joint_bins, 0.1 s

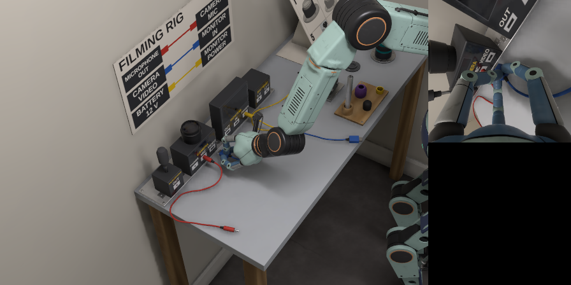R joints -31 50 97 76 -43 144, 598 200 47, 72 -29 -63, -60 21 -78, 6, tips 0 -2 140, 15 4 144, -15 4 145. Torso joints 280. Base. Camera 233 1287 1309, 24 -64 -73, -96 -25 -9

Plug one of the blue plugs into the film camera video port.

128 128 128 127 127 130 35 128 127 129 127 128 127 128 127 127 128 128 128 128
